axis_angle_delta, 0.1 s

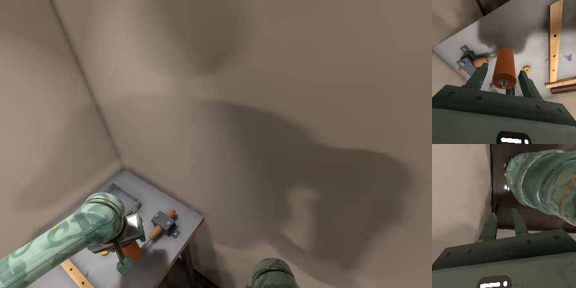R 214 -120 872, 1 0 -100, -94 34 -1, 33. L 373 210 950, 20 6 -98, -28 96 0, 66. Base. Camera 112 -7 1518, 74 -6 -66, -8 -100 0

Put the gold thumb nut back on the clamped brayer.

right position: 0.0 0.0 0.0
left position: 0.0 0.0 2.9; rotation: -0.50 0.81 -0.32 0.1
base: 0.0 0.0 0.0
